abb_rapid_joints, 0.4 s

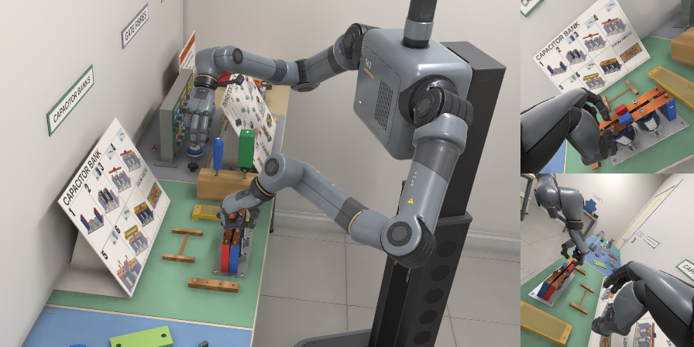R joints 14 49 -7 118 82 -72 -30, 527 -190 244, 9 19 -98, 42 88 21, 59, tips 17 9 124, 27 84 125, 6 84 125, -13 40 66. L joints 26 45 -61 121 15 -69 60, 478 50 110, -4 -3 -100, -95 30 3, 6, tips 17 -30 107, 25 -62 109, 6 -44 75, -13 -40 66. Torso joints 803. Base. Camera 799 1281 1056, -25 -82 -52, -97 25 6
T_ROB_R: MoveAbsJ [13.7,49.1,-7.2,118.5,82.2,-71.8,-30.3], vmax, fine, tool0;
T_ROB_R: g_MoveTo 58.6;
T_ROB_R: Set_thumb [16.7,9.0,123.9];
T_ROB_R: Set_index [27.0,84.2,125.1];
T_ROB_R: Set_middle [5.6,84.0,124.7];
T_ROB_R: Set_ring [-13.1,40.5,66.2];
T_ROB_L: MoveAbsJ [26.4,45.4,-61.0,121.4,15.5,-68.6,60.1], vmax, fine, tool0;
T_ROB_L: g_MoveTo 6.1;
T_ROB_L: Set_thumb [17.1,-30.1,107.5];
T_ROB_L: Set_index [25.3,-61.7,108.7];
T_ROB_L: Set_middle [5.6,-43.5,74.8];
T_ROB_L: Set_ring [-13.1,-40.1,66.5];
Set_torso [802.9];
Set_base [0.0,0.0,0.0];

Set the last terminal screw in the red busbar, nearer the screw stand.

T_ROB_R: MoveAbsJ [13.8,49.1,-7.3,118.4,82.1,-71.8,-30.2], vmax, fine, tool0;
T_ROB_R: g_MoveTo 58.9;
T_ROB_R: Set_thumb [16.6,8.2,123.4];
T_ROB_R: Set_index [27.2,84.6,125.1];
T_ROB_R: Set_middle [5.6,84.1,124.8];
T_ROB_R: Set_ring [-13.3,40.3,66.1];
T_ROB_L: MoveAbsJ [27.9,47.2,-59.9,120.9,19.1,-66.0,56.2], vmax, fine, tool0;
T_ROB_L: Set_thumb [17.1,-31.1,107.5];
T_ROB_L: Set_index [25.7,-61.7,108.7];
T_ROB_L: Set_middle [5.6,-43.6,74.3];
T_ROB_L: Set_ring [-13.1,-40.1,66.6];
